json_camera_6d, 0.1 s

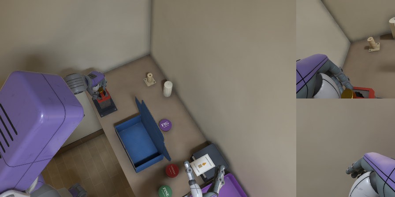R 170 208 787, 7 -92 38, 95 18 26, 96, tips 15 -12 123, 21 106 124, 4 106 125, -13 107 122. L -217 -41 1178, -1 46 89, -42 80 -43, 17, tips 11 -29 124, 24 -62 125, 5 -60 125, -10 -43 56. Base. Camera 1177, 1 -46 -89
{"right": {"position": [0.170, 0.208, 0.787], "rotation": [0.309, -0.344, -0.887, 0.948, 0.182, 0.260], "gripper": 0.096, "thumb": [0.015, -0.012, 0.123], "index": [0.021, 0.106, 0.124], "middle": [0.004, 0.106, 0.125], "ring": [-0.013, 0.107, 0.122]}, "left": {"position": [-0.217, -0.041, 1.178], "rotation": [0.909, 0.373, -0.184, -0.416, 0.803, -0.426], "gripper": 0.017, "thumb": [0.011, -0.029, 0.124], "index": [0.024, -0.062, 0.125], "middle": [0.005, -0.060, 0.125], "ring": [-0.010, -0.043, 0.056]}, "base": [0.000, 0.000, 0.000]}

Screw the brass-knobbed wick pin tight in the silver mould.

{"right": {"position": [0.170, 0.208, 0.787], "rotation": [0.309, -0.343, -0.887, 0.948, 0.183, 0.260], "gripper": 0.096, "thumb": [0.015, -0.012, 0.123], "index": [0.021, 0.106, 0.124], "middle": [0.004, 0.106, 0.125], "ring": [-0.013, 0.107, 0.122]}, "left": {"position": [-0.215, -0.039, 1.177], "rotation": [0.823, 0.507, -0.254, -0.567, 0.726, -0.389], "gripper": 0.002, "thumb": [0.016, -0.050, 0.117], "index": [0.022, -0.048, 0.120], "middle": [0.005, -0.048, 0.119], "ring": [-0.010, -0.043, 0.056]}, "base": [0.000, 0.000, 0.000]}
